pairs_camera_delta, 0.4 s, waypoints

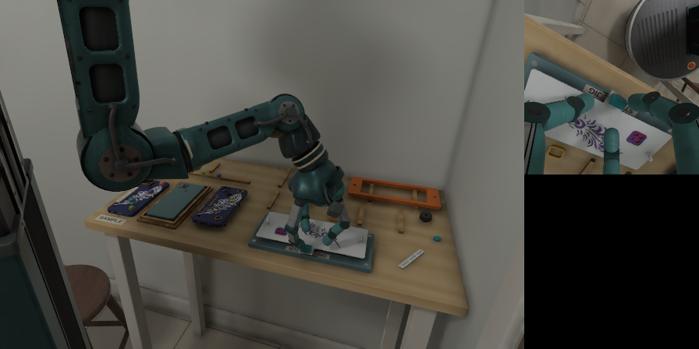R 95 117 693, -1 87 48, -95 -17 27, 43, tips 0 -30 152, 25 15 152, -25 15 152. Base. Camera 483, 0 -89 -46

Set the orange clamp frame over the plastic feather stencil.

position x=+51 y=-78 z=+30 rotation rx=+4.9 ry=+2.6 rz=-16.3 grip=+54 thumb thumb_x=+0 thumb_y=-29 thumb_z=+0 index index_x=+26 index_y=+15 index_z=+0 middle middle_x=-25 middle_y=+14 middle_z=+0 | base forward=+0 left=+0 turn_left=+0.0
